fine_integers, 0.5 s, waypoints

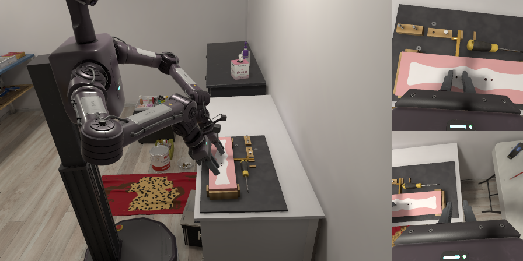R 452 -303 226, 45 -8 -89, -17 -99 0, 26. L 537 21 81, 43 -7 -90, -17 -99 0, 22. Base. Camera 320 -1122 863, 8 86 -50, 99 -13 -7
45241,-30272,22564,30023,-2577,7299,2585,53652,2096,8068,30162,-2602,6942,2219,0,0,0

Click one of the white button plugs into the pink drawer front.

45265,-30296,22542,30035,-2582,7297,2585,53679,2294,6668,30165,-2461,7019,2214,-43,80,4
